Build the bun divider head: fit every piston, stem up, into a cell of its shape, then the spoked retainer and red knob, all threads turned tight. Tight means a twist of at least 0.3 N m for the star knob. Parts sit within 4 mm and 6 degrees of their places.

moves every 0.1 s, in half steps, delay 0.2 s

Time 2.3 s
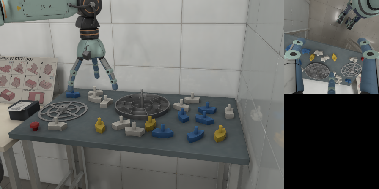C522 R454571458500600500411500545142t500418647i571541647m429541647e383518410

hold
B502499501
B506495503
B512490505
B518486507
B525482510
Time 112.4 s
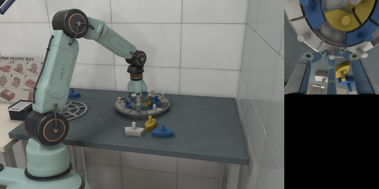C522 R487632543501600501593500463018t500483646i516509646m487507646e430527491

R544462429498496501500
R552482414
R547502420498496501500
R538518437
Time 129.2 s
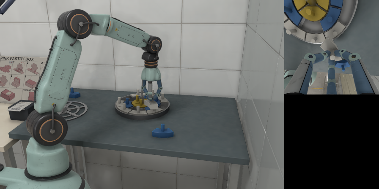C522 R504617538499600499576500435009t500489646i513509646m491505646e438529492

R527496544502538499500
R527496544500538500500
R526500545500536500500
R525504543500536500500
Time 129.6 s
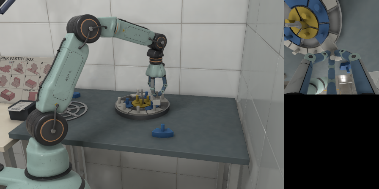C522 R510616548499600500555501416009t500489646i513509646m491505646e445535498

R526510545501538498500
R525518543501536498500
R523534537500528500500
R520548532500520500500
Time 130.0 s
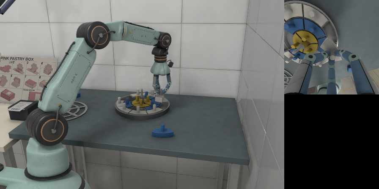C522 R515617558499600500529500404009t500489646i513509646m491505646e451542504

R512544519502510499500
R504528507i484487490m514494492
R500516500
R500510500
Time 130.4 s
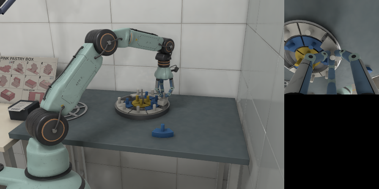C522 R519626564499600500517501401009t500489646i513509646m491505646e455548508

R500506500
hold
hold
hold
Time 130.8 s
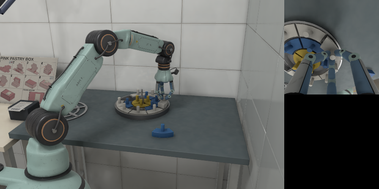C522 R519628564499600501517501402009t500489646i514508647m491505646e455548508

R499498502501502498500
R499498504503504495500
R499506504
R499516502
R500524500
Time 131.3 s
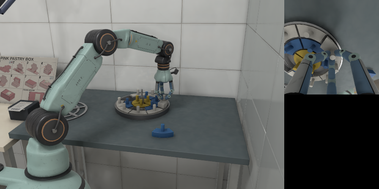C522 R519628564501600502516502401009t500489646i514508647m491505646e454547508

R500522500
R500518500
R500514500
Rt501512494i483487489m513494493
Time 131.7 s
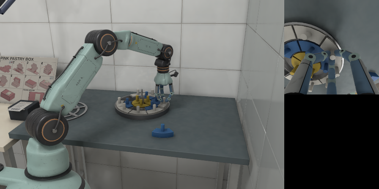C522 R519632564501600502516502401009t500489646i514508647m491505646e455548508

hold
hold
R500502500t501506497i491493495m507497496
Rt500501500i499500500m500500499
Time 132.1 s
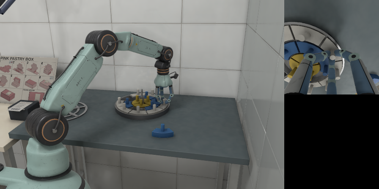C522 R519634564501600502516502401009t500489646i514508647m491505646e455548509

Rt500498500i502501500m498501500
R499496498t500496500i503502500m497502500
R499484498t500489499i508504499m491505500
R500470492t500489499i508504499m491505500
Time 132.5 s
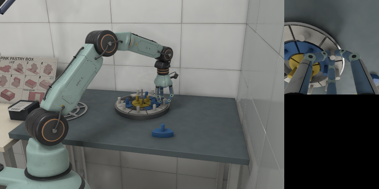C522 R519634564501600502516502401013t500487647i515510647m490506646e455548509

R498452471500496500500t500493500i503501500m493504501
R496442445498490501500
R494450416498484501500
R493472398498478501500t500501500m499500500
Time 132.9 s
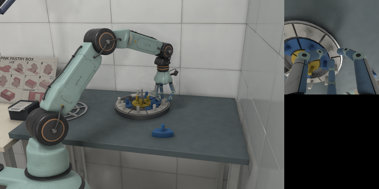C522 R519626560501600502518502402031t500476646i522513646m481511646e452543504

R493488392498478501500
R492498388496478501500
R492502388497478503500
R493502390497478503500
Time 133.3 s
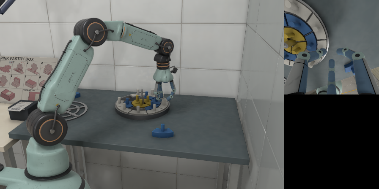C522 R517621538501600501533501405030t500477646i521512647m480511647e445532493

R492506386498476501500
R493510390498478501500
R492516402496482501500
R494524423496486501500
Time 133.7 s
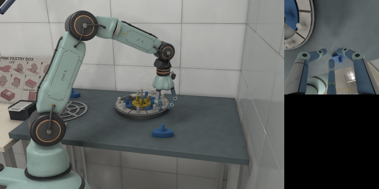C522 R515622514500600501548500412030t500477646i520512647m480511646e440527484

R497526453
R500524477
R500516492
R499508498
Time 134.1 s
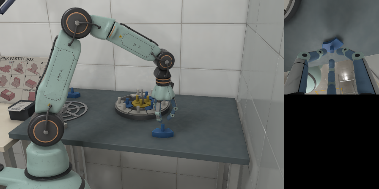C522 R514627499500600500555500417030t500477646i520512647m480511646e439526482

R500502500500500500500
hold
hold
R501516502t500505500i496497500m504498500
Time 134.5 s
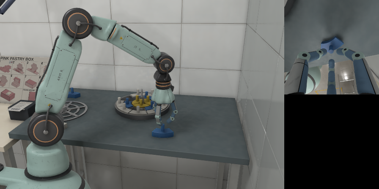C522 R515628499500600499555500417030t500477646i520512647m480511646e440526482

R501532502
R500536500t500505500i495497500m504498500
R500530500t500505500i495498500m504497500
R500518500t500504500i495498500m504498500
